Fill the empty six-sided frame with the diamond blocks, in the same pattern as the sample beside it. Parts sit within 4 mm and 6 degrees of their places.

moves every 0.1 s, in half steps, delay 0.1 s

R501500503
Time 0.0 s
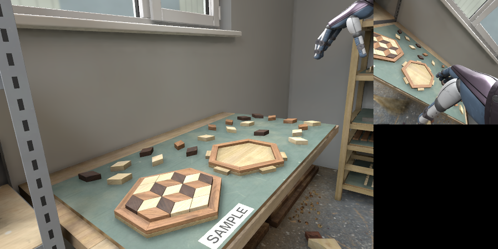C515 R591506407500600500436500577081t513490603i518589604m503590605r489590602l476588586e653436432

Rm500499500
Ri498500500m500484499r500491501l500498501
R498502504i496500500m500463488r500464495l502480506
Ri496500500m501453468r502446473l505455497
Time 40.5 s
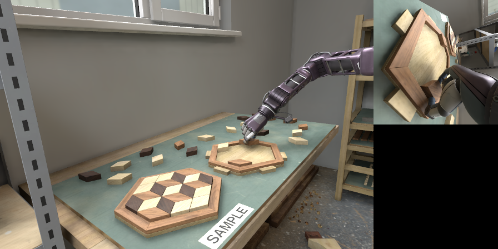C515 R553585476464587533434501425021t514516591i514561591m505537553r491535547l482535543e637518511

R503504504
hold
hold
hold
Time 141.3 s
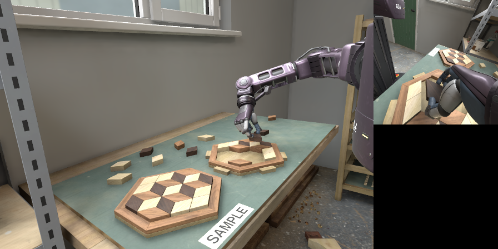C515 R553571449534589470434499425021t514516591i514561592m505538553r492536547l482535543e610513459

R503536499502502501500
R501522498
hold
R501502498
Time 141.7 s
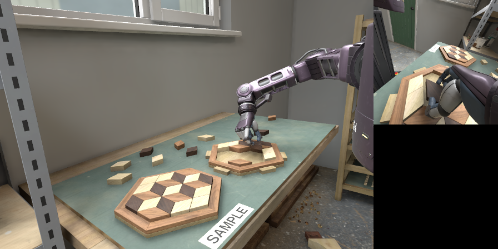C515 R554577450533589470434499425021t514516591i514561592m505538553r492536547l482535543e609514460

hold
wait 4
R501504498503498499500e503512499
R502508496503496499500
R502514496
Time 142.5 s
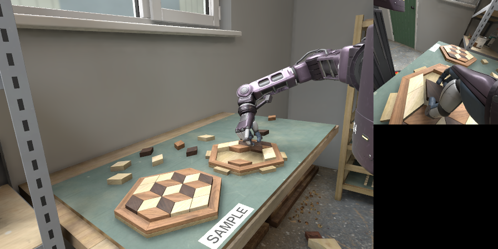C515 R554578450533590471434500425021t514516591i514561592m505538553r492536547l482535543e609515460

R499518497
R500520500502500501500
R502516501
R502510501
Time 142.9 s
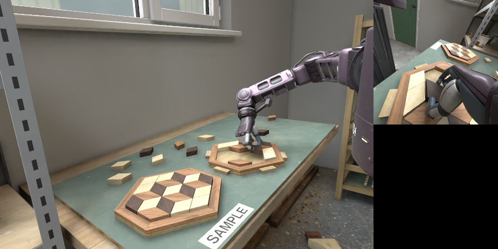C515 R554582450534590472435501424021t514516591i514561592m505538553r492536547l482535543e609516460

R504506502
hold
R502500501
hold
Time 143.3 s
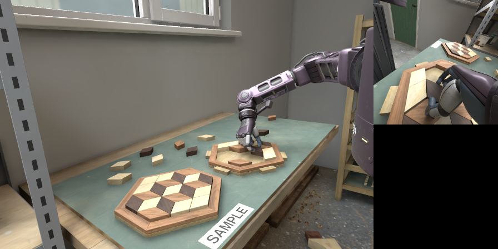C515 R555583450533590472435501424021t514516591i514561592m505538553r492536547l482535543e608517460

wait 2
R499500497t500504499i501496499
Rt500500501i500499500
Rt500498500i500502500
R501494498t498495500i499505500
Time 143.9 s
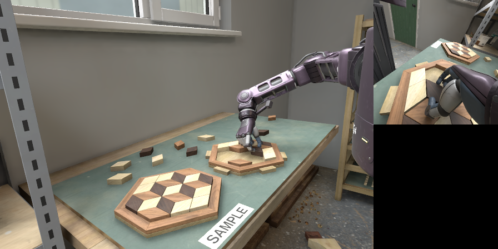C515 R555583450533590472435501424021t514516591i514561592m505538553r492536547l482535543e608517460

R501482498t499495500
R496468498500502500500t500498500m500499502r500500501l500500501
R480456500503506504500m500500505r500497503l501497503
R459450498505512504500m500500505r500498505l500499503
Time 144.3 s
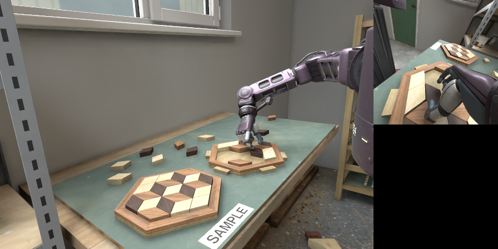C515 R554579450533590472434501425027t513512591i513566592m505537554r492536547l482535543e610516459

R424460497507520508500m500500505r500499503l500498505
R393474498510526511500m500499504r500500502
R377488499514528513500m500499504r500500502l500500502
R373496497515528511500l501500501
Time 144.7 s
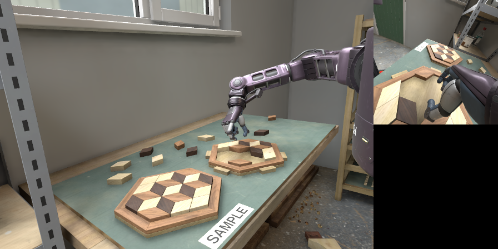C515 R537572451523593473424500435027t513512591i513566592m505537561r492534552l482533548e605515460

R375500498515528511500r500500502l501500501
R373500497515528511500r500500502
R373500497515528510500l500500501
R371500496515528510500r500500502l500500501
